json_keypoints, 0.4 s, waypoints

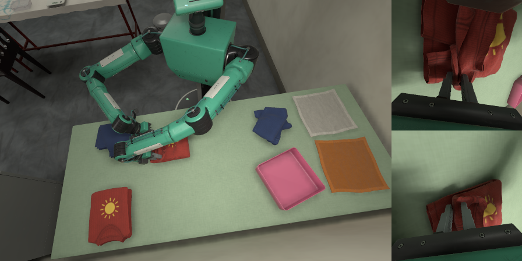R 502 -114 42, -26 48 -84, -40 73 55, 18. L 619 -41 41, -27 48 -84, -39 74 55, 18. Base. Camera 759 293 947, -36 -20 -91, -35 93 -6
{"right": {"points": [533.5, -171.7, 142.3, 509.7, -128.4, 31.3, 494.2, -100.1, 52.3]}, "left": {"points": [651.6, -98.1, 141.7, 611.7, -26.7, 51.8, 626.7, -55.2, 30.8]}, "base": [0.0, 0.0, 0.000]}

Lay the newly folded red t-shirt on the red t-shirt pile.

{"right": {"points": [551.0, -206.5, 157.6, 528.3, -165.7, 45.4, 514.0, -136.2, 65.6]}, "left": {"points": [672.4, -132.8, 156.9, 632.3, -64.1, 65.0, 648.7, -92.4, 44.7]}, "base": [0.0, -0.2, 0.000]}
